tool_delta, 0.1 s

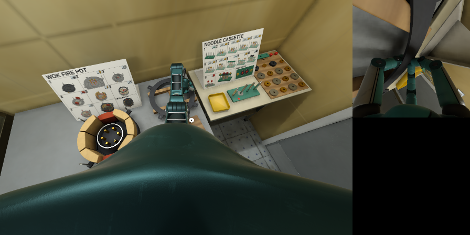R 110 713 539, 66 71 25, 66 -70 26, 8, tips 0 -22 152, 7 4 149, -6 4 149. Base. Camera 752, 0 91 41, 100 0 0

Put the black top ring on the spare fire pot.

R500501498502500500513t500532482i474485476m528484475 B500500500
